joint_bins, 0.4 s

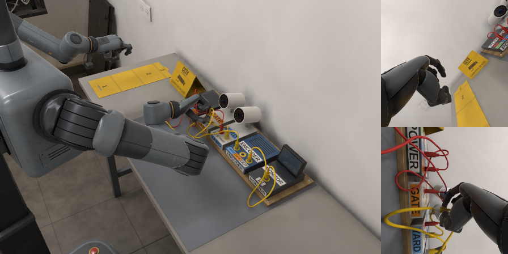R joints 48 37 -85 92 -26 -93 61, 616 -144 95, 48 -75 -45, 87 32 39, 1, tips 15 33 108, 25 55 109, 6 45 63, -14 43 56. L joints 42 103 -77 130 -28 -35 105, 544 282 196, 56 14 -82, -80 34 -49, 12, tips 18 -26 107, 26 -66 109, 6 -44 75, -13 -41 66. Torso joints 726. Base. Camera -178 -808 927, 54 53 -65, 70 -71 1

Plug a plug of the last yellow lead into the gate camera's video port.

134 123 128 115 134 135 129 0 128 128 128 128 128 128 128 128 128 128 128 128 128 128 128 129 128 128 128 33 128 128 128 128 128 128 128 128 128 128 128 128 128 128 128 128
